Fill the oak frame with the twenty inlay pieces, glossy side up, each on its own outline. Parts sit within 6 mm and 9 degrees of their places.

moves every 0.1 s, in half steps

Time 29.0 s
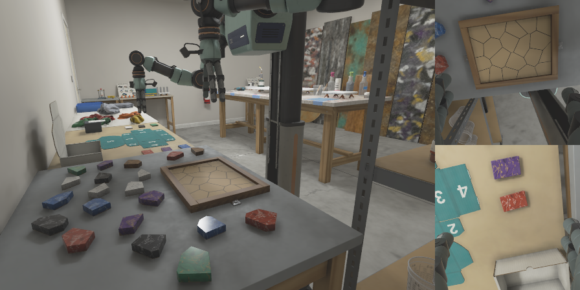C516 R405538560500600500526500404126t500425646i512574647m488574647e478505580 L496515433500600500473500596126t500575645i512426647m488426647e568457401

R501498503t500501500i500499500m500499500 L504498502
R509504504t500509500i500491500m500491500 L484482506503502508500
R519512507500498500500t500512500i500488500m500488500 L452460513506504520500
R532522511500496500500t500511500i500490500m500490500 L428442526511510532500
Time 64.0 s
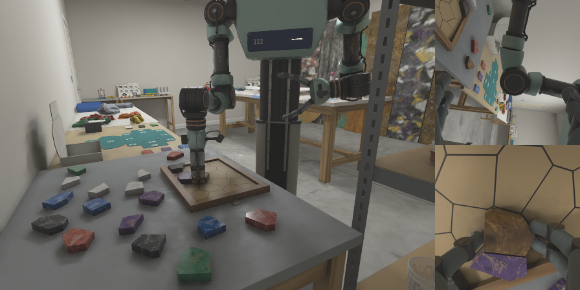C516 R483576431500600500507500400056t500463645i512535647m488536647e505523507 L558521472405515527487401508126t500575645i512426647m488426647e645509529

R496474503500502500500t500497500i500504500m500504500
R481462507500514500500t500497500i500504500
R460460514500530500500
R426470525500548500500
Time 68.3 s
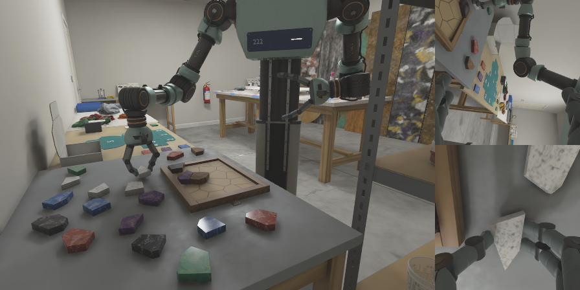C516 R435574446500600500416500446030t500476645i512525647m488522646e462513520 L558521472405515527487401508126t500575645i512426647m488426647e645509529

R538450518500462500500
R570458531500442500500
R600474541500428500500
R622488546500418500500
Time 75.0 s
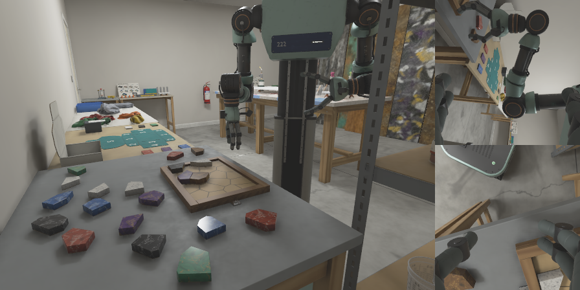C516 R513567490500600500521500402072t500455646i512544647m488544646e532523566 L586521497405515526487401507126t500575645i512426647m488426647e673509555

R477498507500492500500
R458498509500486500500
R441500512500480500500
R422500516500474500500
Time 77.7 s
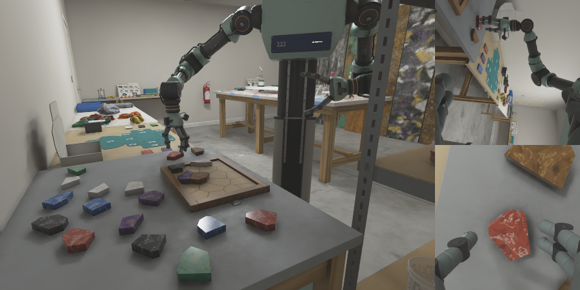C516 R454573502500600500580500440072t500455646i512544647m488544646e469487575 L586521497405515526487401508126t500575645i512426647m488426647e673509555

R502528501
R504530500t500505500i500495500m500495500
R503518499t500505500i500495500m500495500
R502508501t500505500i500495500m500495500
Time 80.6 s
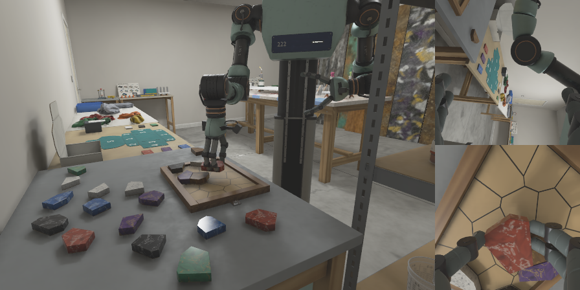C516 R500568433500600501453501412049t500467645i512532647m488534647e521514509 L587521497405515526487401507126t500575645i512426647m488426647e673509555

R524508463500524500500
R515510478499516502500
R508508493497508501500
hold
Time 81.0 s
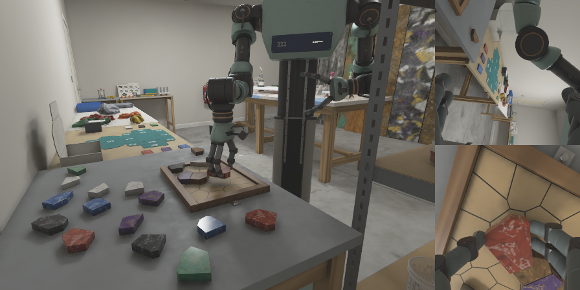C516 R503570427500600500442500419049t500467645i512532647m488534647e523512504 L586521497405515526487401507126t500575645i512426647m488426647e673509555

hold
hold
hold
hold
R496498503
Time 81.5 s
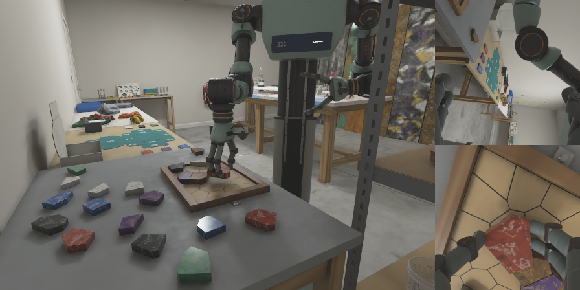C516 R503570427500600500442500419049t500467645i512532647m488534647e523512504 L586521497405515526487401507126t500575645i512426647m488426647e673509555

hold
R496498503
hold
hold
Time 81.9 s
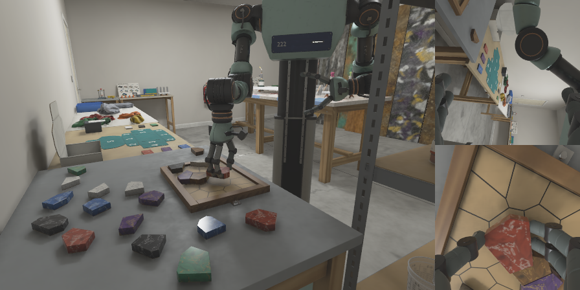C516 R503570427500600500442500419049t500467645i512532647m488534647e523512504 L586521497405515526487401507126t500575645i512426647m488426647e673509555

R502500501
R502502501
R501508503
R499512502
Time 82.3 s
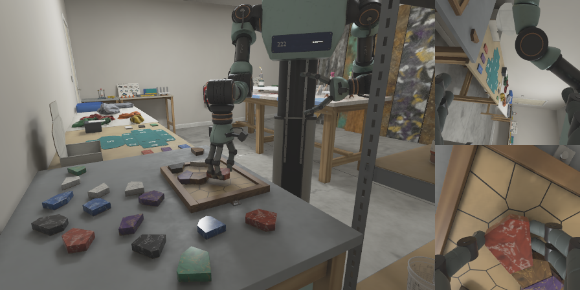C516 R503572427500600500442500419049t500467645i512532647m488534647e523512504 L587521497405515526487401507126t500575645i512426647m488426647e673509555

R499516502
R499514502
R501512503
R501508503
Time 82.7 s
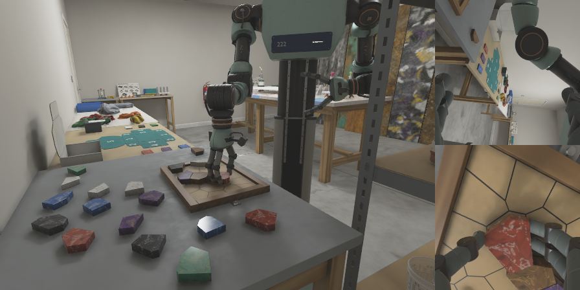C516 R503575427500600500442500419049t500467645i512532647m488534647e523512504 L586521497405515526487401507126t500575645i512426647m488426647e673509555

hold
hold
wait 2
R501500503t500508499i500494499m500493499
Rt500503500i500498500m500498500
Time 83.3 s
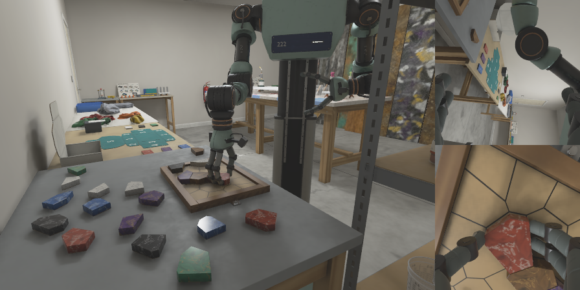C516 R503575427500600500442500419050t500466646i512532647m488534647e523512504 L586521497405515526487401507126t500575645i512426647m488426647e673509555

R501500503t500499500i500501500m500501500
Rt500498500i500502500m500502500
R499490502t500497500i500503500m500503500
R499480502t500496500i500504500m500504500
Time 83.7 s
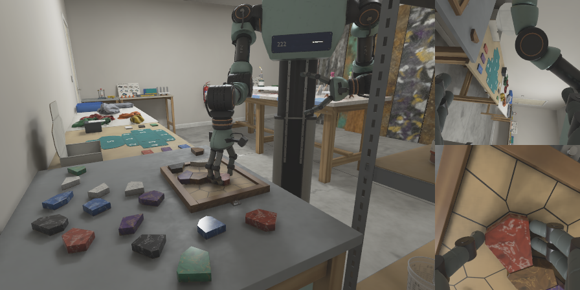C516 R503574427500600500442500419055t500464646i512534647m488537647e523512504 L586521497405515526487401507126t500575645i512426647m488426647e673509555

R499466502t500491500i500510500m500509500
R501458503m500507500
R502464501
R502476501
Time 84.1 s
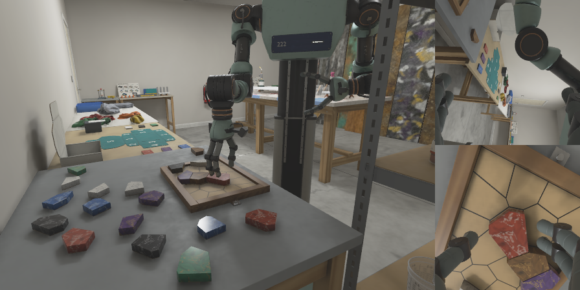C516 R503568427500600500442500419071t500456646i512543647m488544647e523512504 L587521497405515526487401507126t500575645i512426647m488426647e673509555

R499486502
hold
hold
hold
B502499503
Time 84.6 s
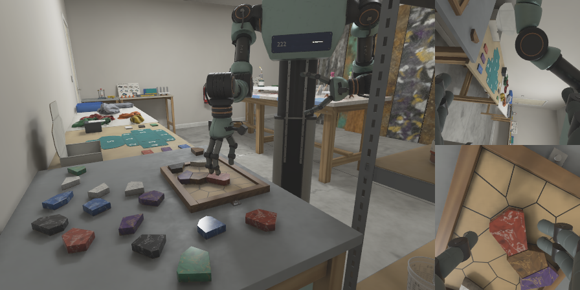C516 R503567427500600500442500419071t500455646i512544647m488544647e523512504 L586521497405515526487401507126t500575645i512426647m488426647e673509555

B508495513
B518490528
B528486543
B536482555
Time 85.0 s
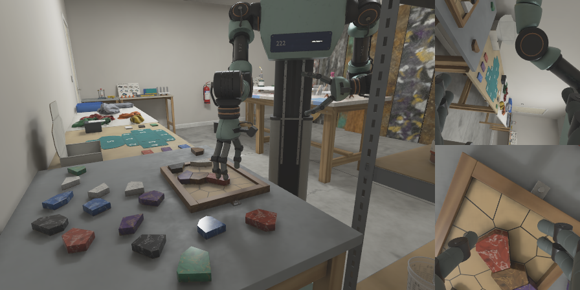C516 R508566413500600499450499414071t500455646i512544647m488544647e521512494 L585521491403515517486401507126t500575645i512426647m488426647e667509555

B542479565
B547477573
B548477574
B549477576
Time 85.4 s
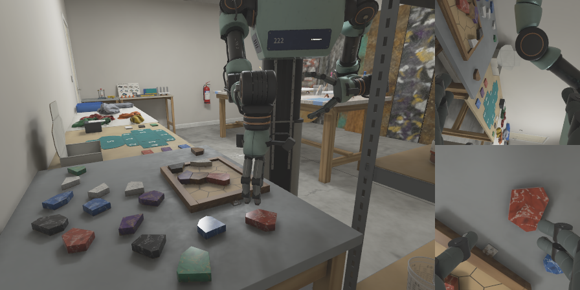C516 R524567380500600500469500405071t500455646i512544647m488544647e520512464 L583521473401515497485401503126t500575645i512426647m488426647e650509554

B546479571
B542480565
B536482556
B528486544
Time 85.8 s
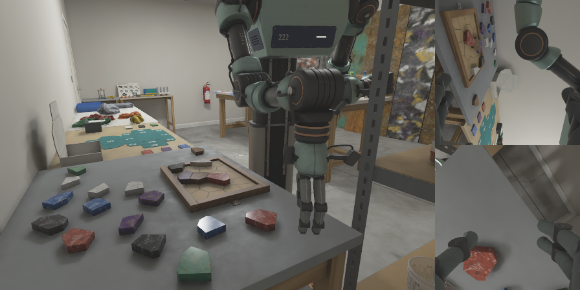C516 R544567356500600500486500401071t500455646i512544647m488544647e525512437 L585521457403515479485401500126t500575645i512426647m488426647e636508550

B519490531
B509495515
hold
hold
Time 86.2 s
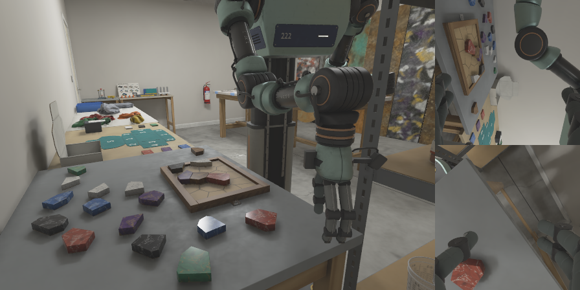C516 R549567352500600500491500400071t500455646i512544647m488544647e527512429 L586521455404515475485401500126t500575645i512426647m488426647e631508548

hold
hold
hold
hold
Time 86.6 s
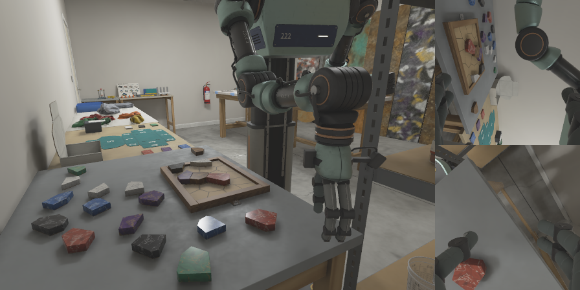C516 R549567352500600500490500400071t500455646i512544647m488544647e527512428 L586521454404515475485401500126t500575645i512426647m488426647e632509548

hold
hold
hold
hold
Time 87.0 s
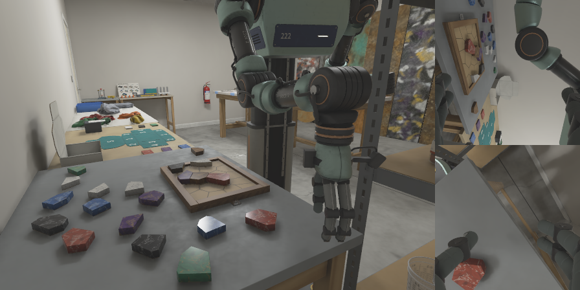C516 R549567352500600500490500400071t500455646i512544647m488544647e527512428 L586521455404515475485401500126t500575645i512426647m488426647e632509548

R487498498500492500500
R473498496500480500500
R455498492500466500500
R440500492500456500500
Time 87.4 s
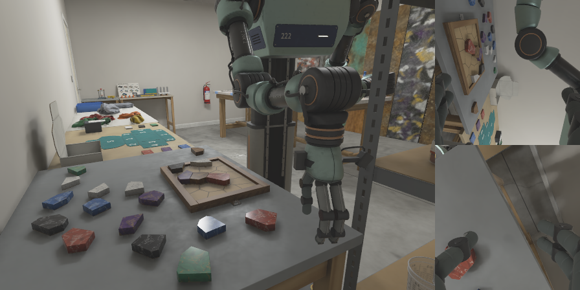C516 R542567350500600500508500400071t500455646i512544647m488544647e524512428 L586521454404515475485401500126t500575645i512426647m488426647e632509548

R419498488500440500500
R403498485500426500500
R390498484500416500500
R385500481500412500500
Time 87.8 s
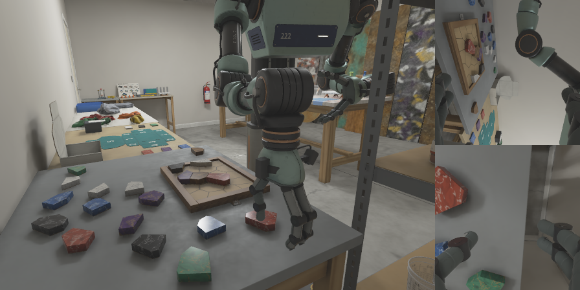C516 R522567347500600500558500418071t500455646i512544647m488544647e511512426 L586521455404515475485401500126t500575645i512426647m488426647e632509548

R383498480500410500500
R388498480498412499500
R391500482498416499500
R399504483500422500500
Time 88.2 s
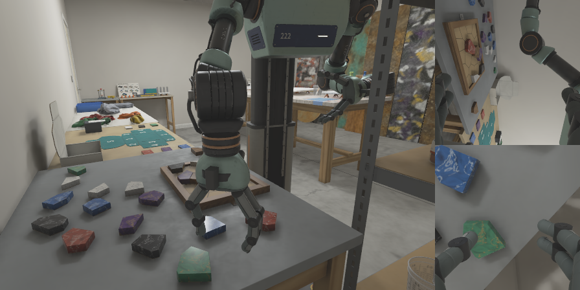C516 R499567343500600500594500466071t500455646i512544647m488544647e496507423 L586521455404515475485401500126t500575645i512426647m488426647e632509548

R422514487500436500500
R443522493500448500500
R468524498499462502500
R487518498497476501500
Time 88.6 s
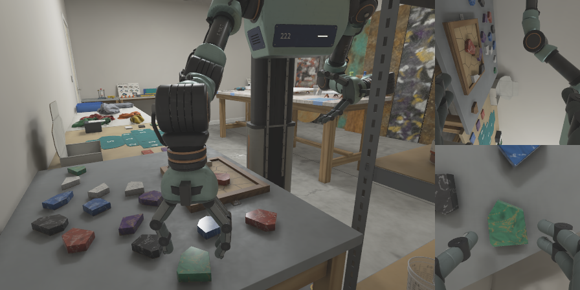C516 R488572341500600500600500499071t500455646i512544647m488544647e491503420 L586521454404515475485401500126t500575645i512426647m488426647e632509548

R497512501
R501502503500496500500
hold
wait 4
R503498504
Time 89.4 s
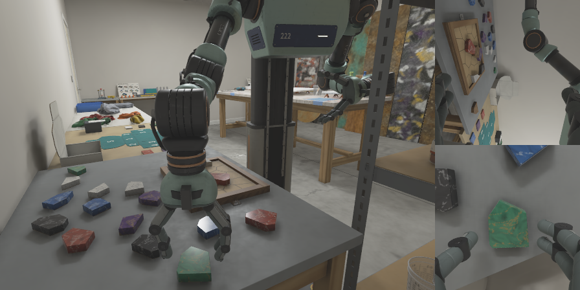C516 R488573341500600500600500503071t500455646i512544647m488544647e491503420 L586521454404515475485401500126t500575645i512426647m488426647e632509548

hold
hold
hold
R502512501t500505500i500495500m500495500
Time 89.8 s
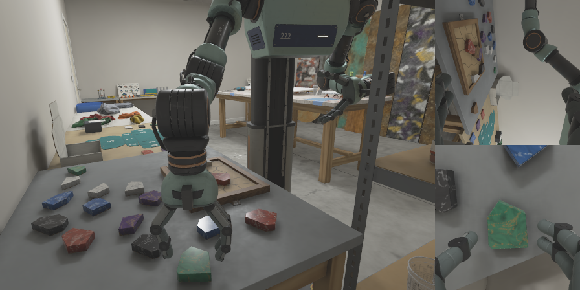C516 R488573341500600500600500503071t500455646i512543647m488544647e491503420 L586521455404515475485401500126t500575645i512426647m488426647e632509548

R501526503
R501526503
R499518502t500505500i500495500m500495500
Rt500505500i500495500m500495500
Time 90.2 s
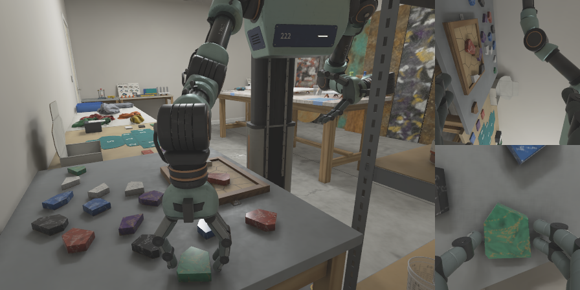C516 R488579341500600500600500503059t500461646i512538647m488538647e493503419 L586521454404515475485401500126t500575645i512426647m488426647e632509548

Rt500505500i500495500m500495500
Rt500505500i500495500m500495500
Rt500505500i500495500m500495500
Rt500501500i500495500m500499500
Rt500501499i500499499m500499499
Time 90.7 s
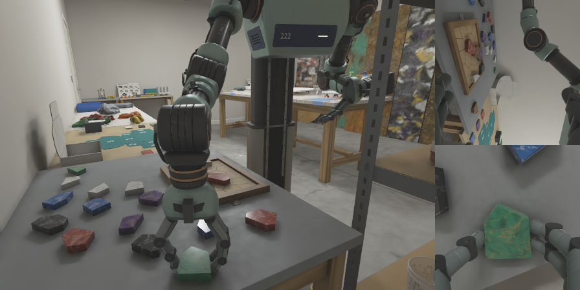C516 R488578341500600500600500503051t500465646i512532647m488534647e493503419 L586521455404515475485401500126t500575645i512426647m488426647e632509548

Rt500506499i500497499m500496499
R501496503t500510498i500495499m500493499
R501486503t500512498i500493499m500491499
R500472504i500492499
R502456514
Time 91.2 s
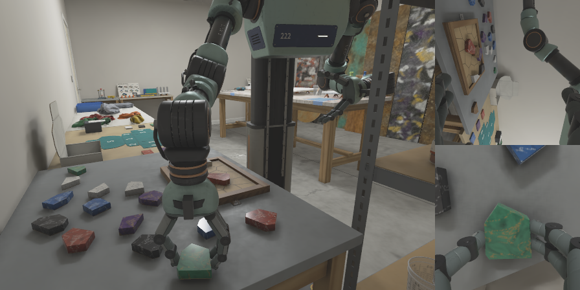C516 R488576341500600500600500503049t500467646i512532647m488534647e492503419 L586521454404515475485401500126t500575645i512426647m488426647e632509548

R504448533
R507456565500502500500
R508470596500504500500
R513486619
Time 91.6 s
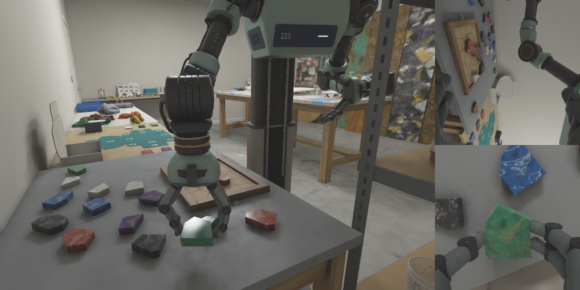C516 R489568353500600500600500501049t500467646i512532647m488534647e483509433 L586521454404515475485401500126t500575645i512426647m488426647e632509548

R515494629500502500500
R515498629500504500500
R513498628
R515500629503504499500
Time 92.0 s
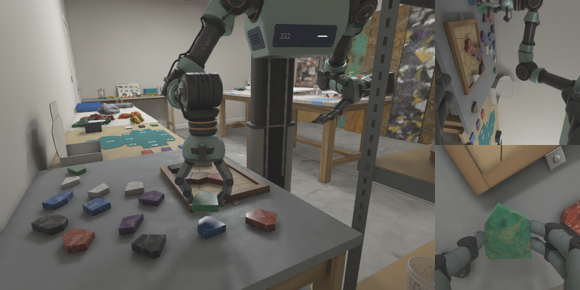C516 R492567379499600499600501499049t500467646i512532647m488534647e468510456 L586521455404515475485401500126t500575645i512426647m488426647e632509548

R514500626
R514500630501504498500
R514498630501504498500
R513498628
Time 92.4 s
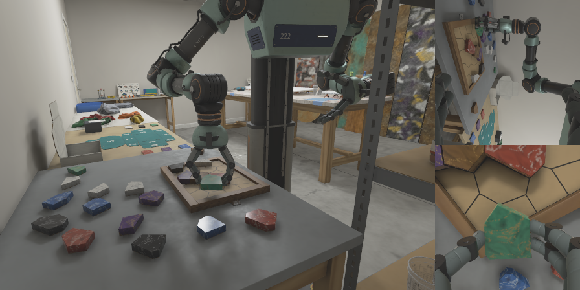C516 R495567406500600499600500497049t500467646i512532647m488534647e454499473 L586521455404515475485401500126t500575645i512426647m488426647e632509548

R514498626501504498500
R513500617
R513502608502502501500
R512504592502502501500
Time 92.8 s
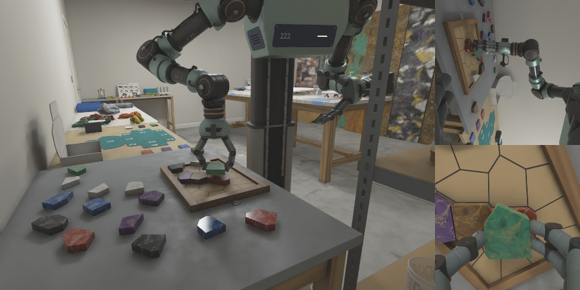C516 R497568431500600499600500495049t500467646i512532647m488534647e445484485 L586521455404515475485401500126t500575645i512426647m488426647e632509548

R509506570
R505508546
R502510528
R503508512
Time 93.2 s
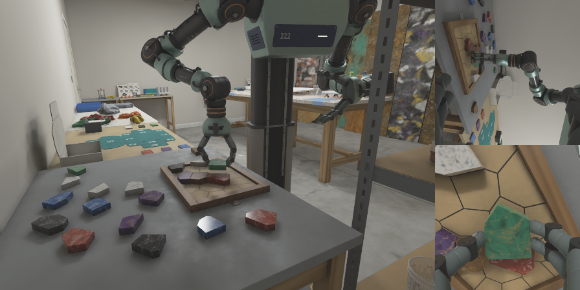C516 R499569442500600500600500494049t500467646i512532647m488534647e446482494 L586521455404515475485401500126t500575645i512426647m488426647e632509548

hold
R501500498
hold
R500498500500502500500
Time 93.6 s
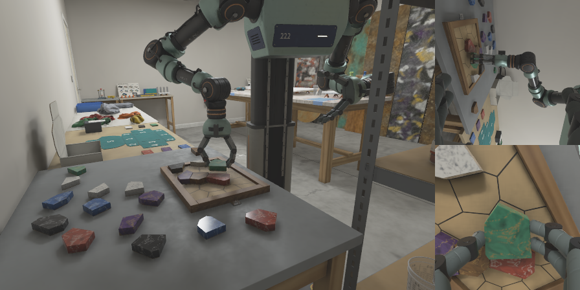C516 R499570442500600500600500494049t500467646i512532647m488534647e447483496 L586521455404515475485401500126t500575645i512426647m488426647e632509548

hold
R502500501500500500500
R503504499
R504508497
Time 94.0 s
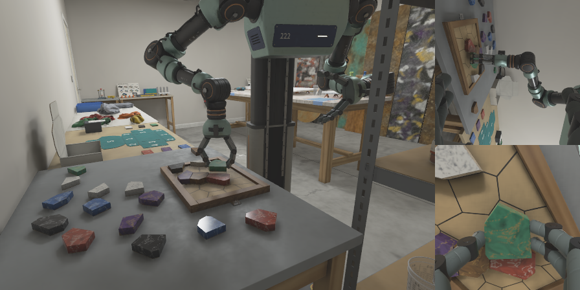C516 R499571442500600500600500494049t500467646i512532647m488534647e448484496 L586521455404515475485401500126t500575645i512426647m488426647e632509548

R503512499
R500516500
R500518500
R501516498
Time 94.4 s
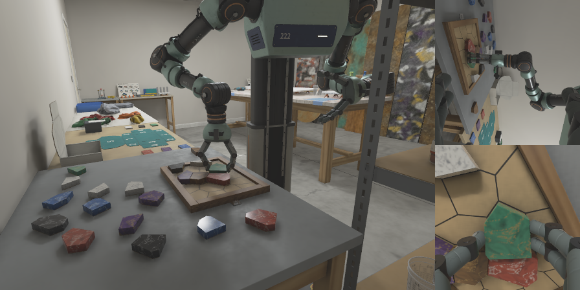C516 R499574442500600500600500493049t500467646i512532647m488534647e452487500 L586521455404515475485401500126t500575645i512426647m488426647e632509548

R502512501
R502506501
hold
R500500500
hold
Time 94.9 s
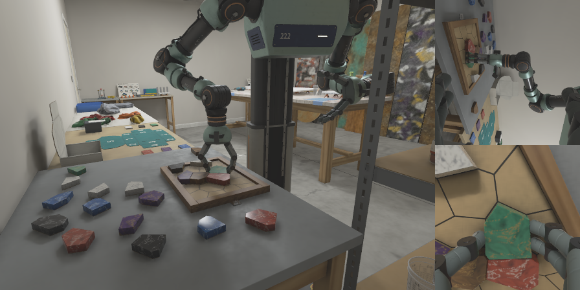C516 R499576442500600500600500494049t500467646i512532647m488534647e454489501 L586521455404515475485401500126t500575645i512426647m488426647e632509548

hold
hold
hold
R501498498
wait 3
R502500501t500505499i500496499m500495499
R502502501t500501500i500499500m500499500
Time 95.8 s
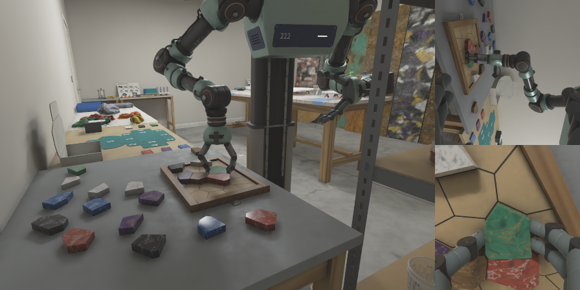C516 R499576442500600500600500494050t500466646i512532647m488534647e454490501 L586521455404515475485401500126t500575645i512426647m488426647e632509548

Rt500498500i500502500m500502500
R500498500t500498500i500503500m500503500
R500488500t500497500i500504500m500504500
R502476496500498500500t500493500i500507500m500507500
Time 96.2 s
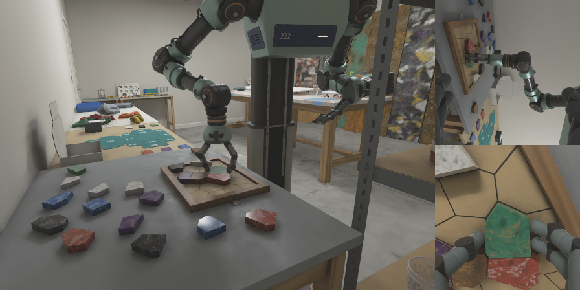C516 R499574442500600500600500494056t500463646i512535647m488537647e453489501 L586521455404515475485401500126t500575645i512426647m488426647e632509548

R500464482500494500500t500494500m500505500
R496460461500486500500m500503500
R496470429500478500500
R493484402500472500500
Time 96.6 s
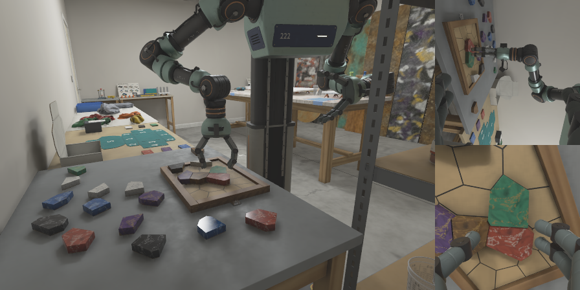C516 R498568432500600500600500505065t500458646i512540647m488541647e446485488 L586521455404515475485401500126t500575645i512426647m488426647e632509548

R493494384500468500500
R493496375500466500500
R494498376500466500500
R494498378500466500500
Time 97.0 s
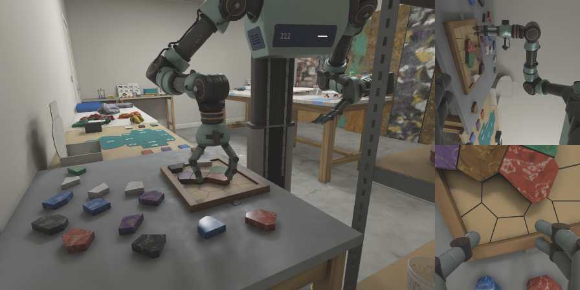C516 R496567406500600500596499529065t500458646i512540647m488541647e454499475 L586521455404515475485401500126t500575645i512426647m488426647e632509548

R492498377499464502500
R493498375497464501500
R495500385497466501500
R493504393497470501500
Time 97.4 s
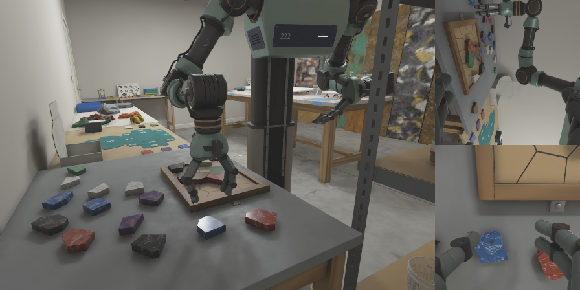C516 R495568381500600500586499552065t500458646i512540647m488541647e468510458 L586521455404515475485401500126t500575645i512426647m488426647e632509548

R495512416499476502500
R496518434499480502500
R497520463497484501500
R498518486497490501500
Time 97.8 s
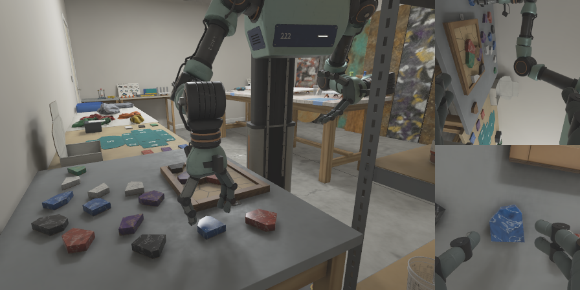C516 R494572369500600500578500563065t500458646i512540647m488541647e478513447 L586521454404515475485401500126t500575645i512426647m488426647e632509548

R499512497
hold
hold
hold
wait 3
